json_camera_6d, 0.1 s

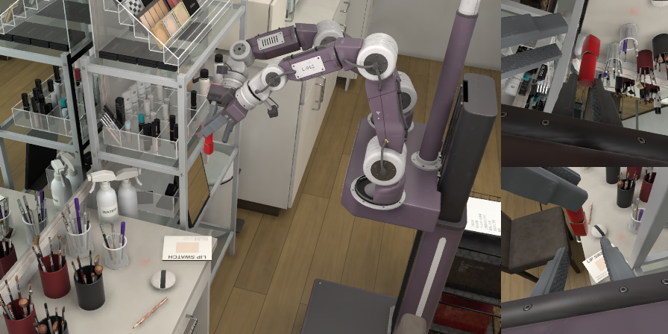R -99 -89 1730, -29 93 -21, -94 -24 24, 46. L -116 -105 1654, -69 48 54, -22 57 -79, 21. Camera 1307, 5 -81 -59
{"right": {"position": [-0.099, -0.089, 1.730], "rotation": [-0.173, -0.266, -0.948, -0.942, -0.236, 0.238], "gripper": 0.046}, "left": {"position": [-0.116, -0.105, 1.654], "rotation": [0.687, 0.667, 0.288, -0.219, 0.568, -0.794], "gripper": 0.021}}

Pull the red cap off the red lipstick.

{"right": {"position": [-0.102, -0.084, 1.724], "rotation": [-0.162, -0.262, -0.951, -0.941, -0.250, 0.229], "gripper": 0.046}, "left": {"position": [-0.116, -0.105, 1.654], "rotation": [0.687, 0.667, 0.288, -0.219, 0.568, -0.793], "gripper": 0.000}}
